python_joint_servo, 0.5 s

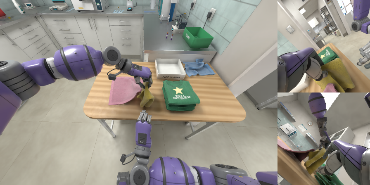R joints 35 23 -86 111 -91 -96 79, 357 -32 873, 87 -26 -42, 46 9 89, 17, tips 15 24 125, 16 70 125, 6 43 75, -10 40 66. L joints 103 34 -88 93 116 -43 -48, 487 -41 946, 0 -27 -96, 0 96 -27, 0, tips 15 -36 123, 16 -57 124, 7 -45 63, -10 -43 56. Torso joints 433. Base. Head 0 52. Camera 161 0 1309, 62 0 -78, 0 -100 0
right.servo_j([0.610, 0.409, -1.510, 1.939, -1.580, -1.674, 1.382])
right.gripper.move(0.017)
right.move_thumb(0.015, 0.024, 0.125)
right.move_index(0.016, 0.070, 0.125)
right.move_middle(0.006, 0.043, 0.075)
right.move_ring(-0.010, 0.040, 0.066)
left.servo_j([1.792, 0.594, -1.538, 1.623, 2.017, -0.755, -0.843])
left.gripper.move(0.000)
left.move_thumb(0.015, -0.036, 0.123)
left.move_index(0.016, -0.057, 0.124)
left.move_middle(0.007, -0.045, 0.063)
left.move_ring(-0.010, -0.043, 0.056)
torso.move(0.433)
base.move(0.000, 0.000, 0.000)
head.move(-0.002, 0.902)

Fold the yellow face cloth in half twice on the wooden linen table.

right.servo_j([0.607, 0.410, -1.510, 1.944, -1.579, -1.674, 1.378])
right.move_index(0.015, 0.070, 0.125)
right.move_middle(0.006, 0.043, 0.074)
left.servo_j([1.752, 0.531, -1.530, 1.587, 1.998, -0.709, -0.842])
left.move_thumb(0.016, -0.042, 0.121)
left.move_index(0.017, -0.049, 0.121)
left.move_middle(0.007, -0.044, 0.063)
left.move_ring(-0.010, -0.042, 0.056)
